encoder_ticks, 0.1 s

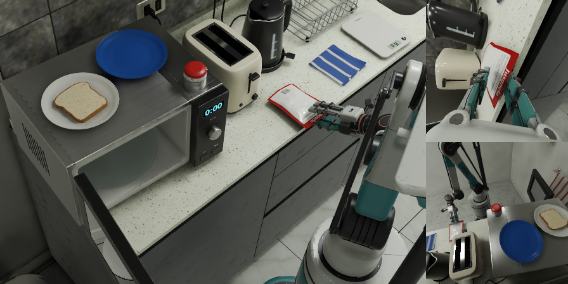R joints 109 17 165 63 72 9, 105 -445 39, 70 -56 -44, -34 27 -90, 40. Torso joints 7. Camera 484 836 1474, -2 -62 -78, -100 -4 6
3283,2240,3928,2761,2866,2152,40,7

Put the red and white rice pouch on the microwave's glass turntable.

3263,2248,3930,2762,2846,2159,40,7
